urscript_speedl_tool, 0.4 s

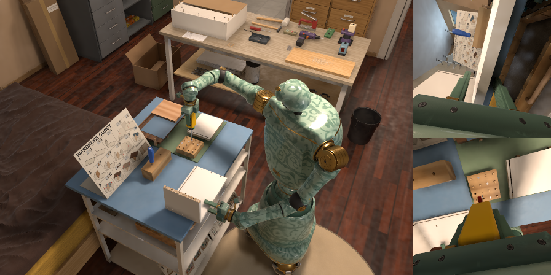R -88 1307 1509, 0 100 0, 47 0 88, 42. L -3 1554 1125, -89 0 46, 0 100 0, 44. Base. Camera 1562, 0 69 72, 100 0 0

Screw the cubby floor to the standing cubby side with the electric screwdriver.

speedl(in_tool([0.000, 0.000, 0.000, 0.00, 0.00, 0.00]), a=5) # right
rq_move(252) # right
speedl(in_tool([0.000, 0.001, -0.001, 0.00, 0.00, 0.00]), a=5) # left
rq_move(255) # left
set_base([0.000, 0.000, 0.000])
